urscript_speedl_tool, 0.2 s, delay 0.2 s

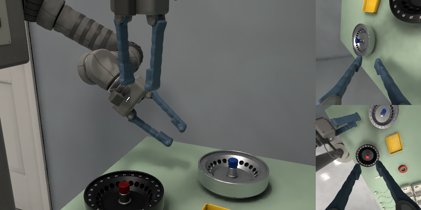R -35 135 567, -2 100 1, 78 2 -62, 45. L 37 310 726, 75 63 -20, -61 78 17, 38. Camera 407, 0 31 95, 100 0 0

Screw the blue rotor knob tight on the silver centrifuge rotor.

halt
